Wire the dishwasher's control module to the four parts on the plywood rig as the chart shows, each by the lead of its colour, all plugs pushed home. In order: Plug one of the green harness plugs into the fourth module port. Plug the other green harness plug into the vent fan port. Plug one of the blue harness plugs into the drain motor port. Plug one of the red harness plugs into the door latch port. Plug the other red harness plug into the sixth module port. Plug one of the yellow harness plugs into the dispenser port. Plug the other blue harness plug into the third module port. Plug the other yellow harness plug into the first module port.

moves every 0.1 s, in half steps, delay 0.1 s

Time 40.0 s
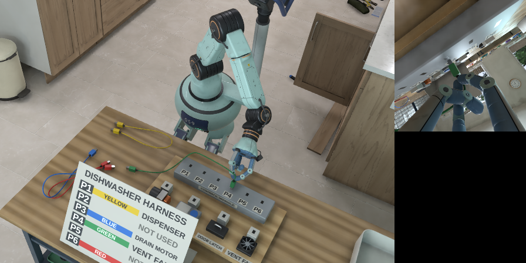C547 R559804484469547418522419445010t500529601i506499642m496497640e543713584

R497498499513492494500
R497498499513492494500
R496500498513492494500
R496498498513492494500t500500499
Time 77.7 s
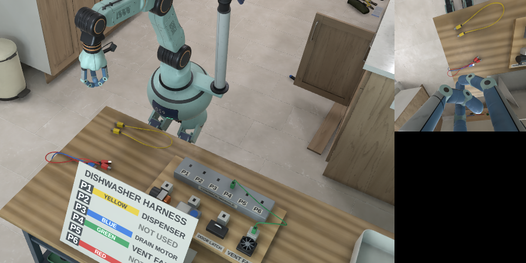C547 R429753539496600498535500406011t500528602i505501642m494503642e477708612

hold
hold
Rt500500501
hold
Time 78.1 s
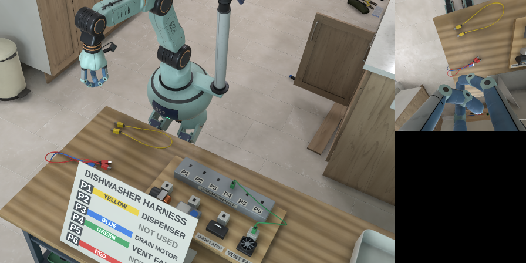C547 R429753539496600498535500406011t500528601i505501642m494503642e477708612

hold
hold
hold
Rt500500499
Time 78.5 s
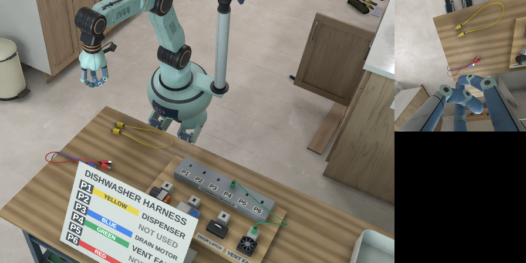C547 R429753539496600498535500406011t500528602i505501642m494503642e477708612

hold
hold
hold
hold
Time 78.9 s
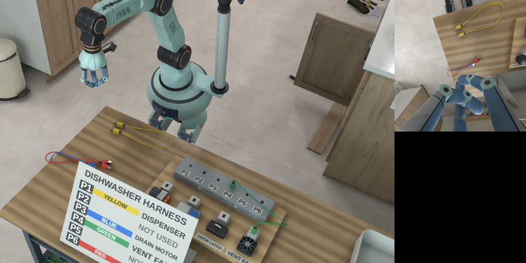C547 R429753539496600498535500406011t500528601i505501642m494503642e477708612

Rt500500501
hold
hold
hold
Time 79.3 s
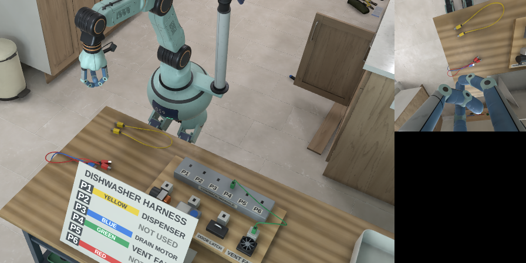C547 R429753539496600498535500406011t500528602i505501642m494503642e477708612

hold
Rt500500499
hold
hold
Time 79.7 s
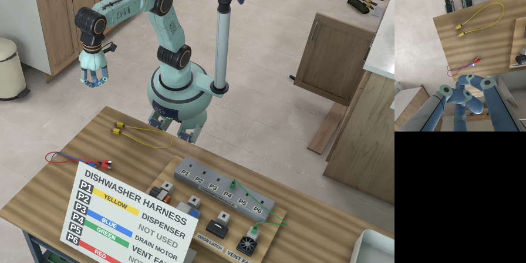C547 R429753539496600498535500406011t500528602i505501642m494503642e477708612

hold
hold
Rt500500501
hold
